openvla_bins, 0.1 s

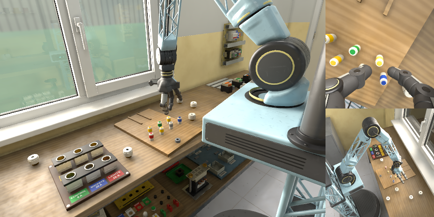R 31 1 1053, 5 91 41, 38 -40 84, 30, tips 0 -28 176, 30 125 157, 0 25 178, -30 124 157. Camera 544, -5 -91 -41

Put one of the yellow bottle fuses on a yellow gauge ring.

128 130 129 128 127 128 49 128 128 128 128 128 128 128 128 128 128 128 128
